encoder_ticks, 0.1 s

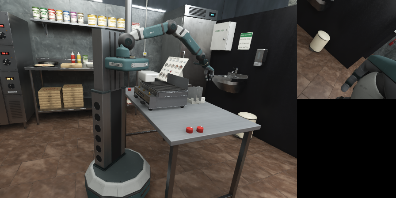R joints -51 62 66 9 0, 528 592 995, 6 8 -99, 63 77 10, 5, tips 15 32 124, 15 61 125, 7 44 74. Torso joints 774. Base. Camera 770 -910 1205, -47 83 -29, 86 50 6
1473,2759,2796,2151,2050,5,15,32,124,15,61,125,7,44,74,774,0,0,2048

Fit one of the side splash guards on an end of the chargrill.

1472,2757,2799,2149,2050,5,15,33,124,15,61,125,7,44,74,774,-2,0,2048
